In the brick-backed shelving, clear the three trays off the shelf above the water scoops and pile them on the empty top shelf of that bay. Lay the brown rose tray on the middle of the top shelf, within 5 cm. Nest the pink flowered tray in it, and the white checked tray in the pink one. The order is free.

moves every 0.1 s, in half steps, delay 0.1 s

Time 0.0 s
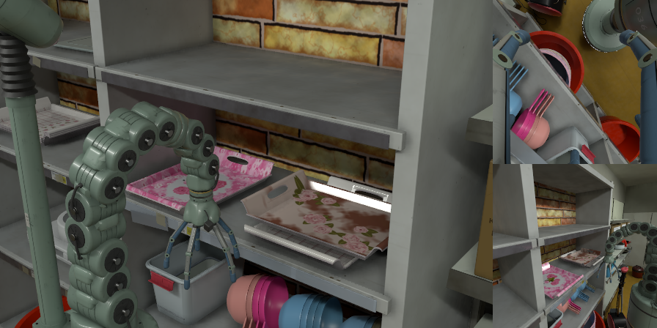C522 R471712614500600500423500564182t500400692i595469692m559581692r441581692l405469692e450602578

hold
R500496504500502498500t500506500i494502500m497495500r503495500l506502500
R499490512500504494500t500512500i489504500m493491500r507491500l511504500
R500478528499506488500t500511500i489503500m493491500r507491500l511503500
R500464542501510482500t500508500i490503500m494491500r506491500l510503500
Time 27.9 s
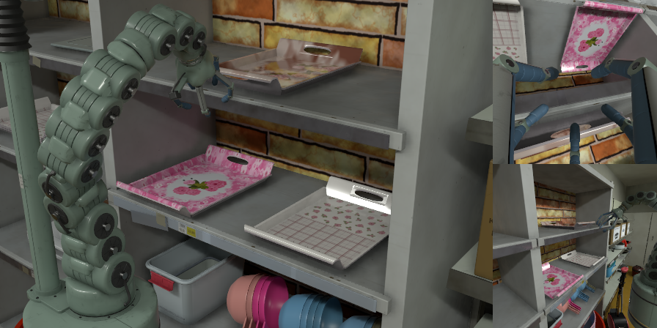C522 R475604633509569572486429569079t500454691i544486692m527537691r473537691l456486691e439568537

R500544500e500544500
R500544500e500544500
R500538500e500542502
R498528500e498538504
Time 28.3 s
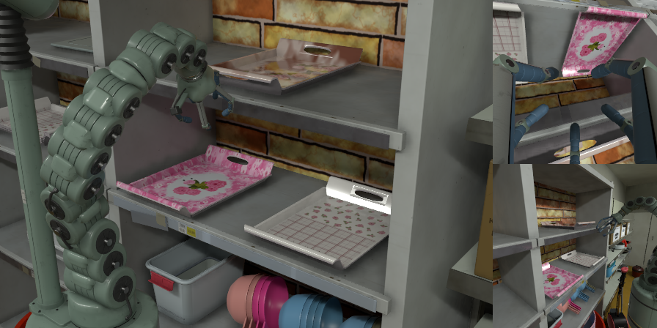C522 R475614633509569572486429569079t500454691i544486692m527537691r473537691l456486691e439576537

R500516500
hold
R500500500
hold
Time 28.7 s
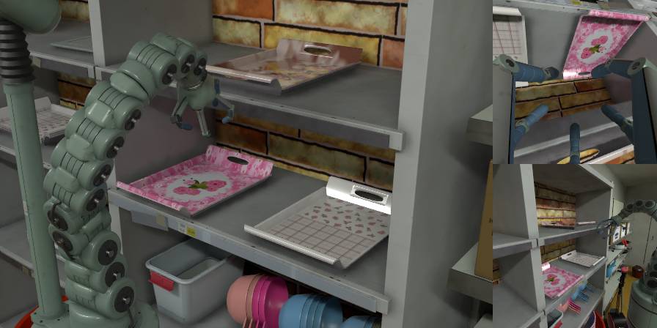C522 R475617633509569572486429569079t500454691i544486692m527537691r473537691l456486691e439581537

hold
hold
hold
Re510506495
Re520510491
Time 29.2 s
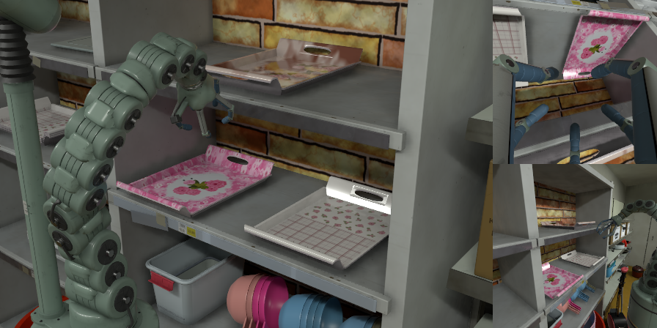C522 R475617633509569572486429569079t500454691i544486692m527537691r473537691l456486691e439581537

Re523510489
Re522508491
Rt500497500i502499500m501502500r499502500l498499500e520508493
R496508504t500492500i507498500m505507500r495506500l492498500
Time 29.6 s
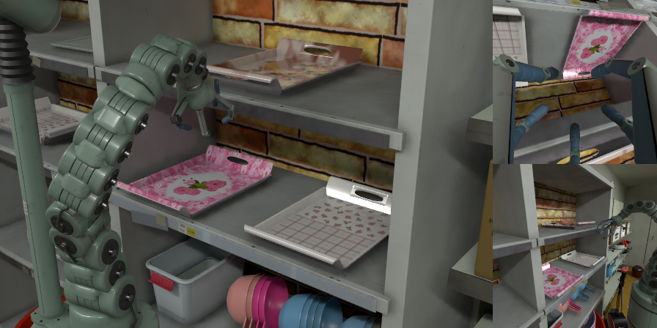C522 R475617633509569572486429569079t500454691i544486692m527537691r473537691l456486691e443583535

R490518509498500500500t500487500i512496500m508511500r492511500l488496500
R479534517496500502500t500487500i513496500m508511500r492511500l487496500
R469548526492498502500i509497500
R460564534490498505500
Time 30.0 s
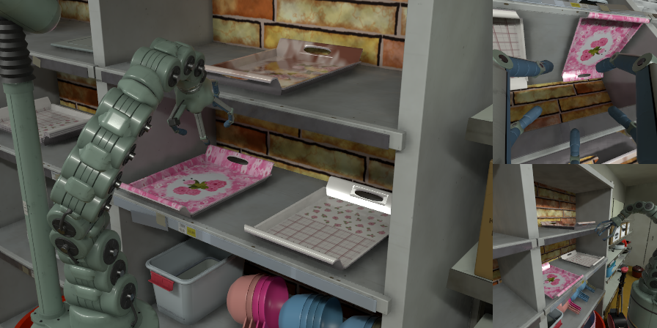C522 R473621635509570571486430570105t500441691i555482692m534547691r466547691l445482692e444584536

R452574541488498505500t500499500
R449578549488498505500
R449576553486500505500
R447572559486500503500
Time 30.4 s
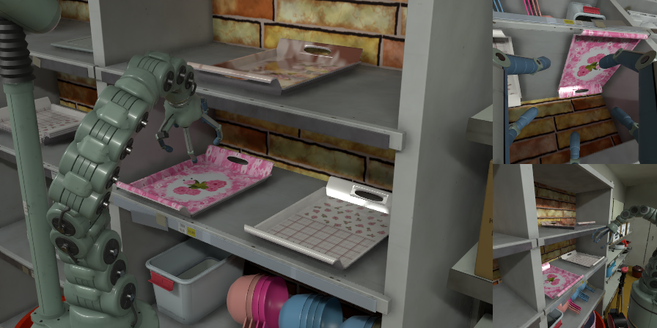C522 R463636643506576565487436576112t500438691i559481692m536550691r464550691l441481691e441584543

R446570565484500503500
R444564569484502501500
R444562573482504501500
R442560573480504499500
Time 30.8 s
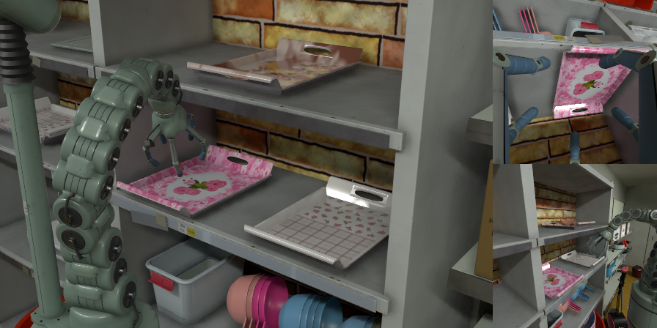C522 R452651655506583556489445583112t500438691i559481692m536550691r464550691l441481691e435583561

R440556575480506495500
R436552576481508491500
R432554572483510489500e432526610
R432556568487510487500
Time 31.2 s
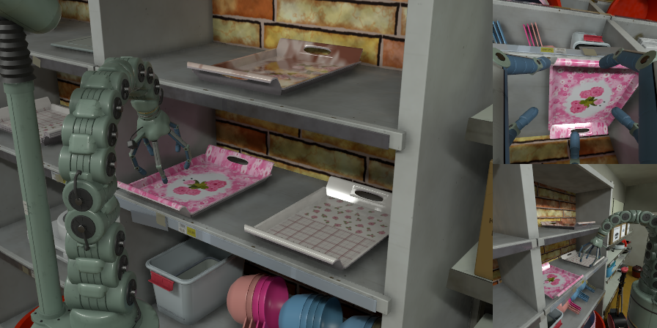C522 R440663670511590542492459591112t500438691i559481692m536550691r464550691l441481691e423585586

R429558562491512482500
R427560552499514480500
R428558544507516480500
R440552529511514481500
